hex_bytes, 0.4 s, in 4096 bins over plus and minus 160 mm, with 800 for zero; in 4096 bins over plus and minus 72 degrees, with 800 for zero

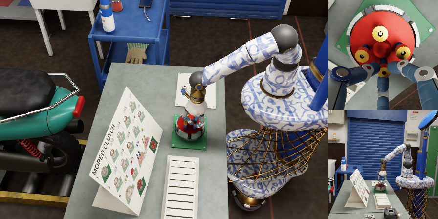R 120 1107 866, 0 100 -1, 100 0 8, 13, tips 0 -14 145, 14 8 146, -13 7 146. Base. Camera 1212, -1 76 65, 100 1 0

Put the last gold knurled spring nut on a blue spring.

8228107C17F58075C1E2A7F37818318BB87186774F82B84D800800800
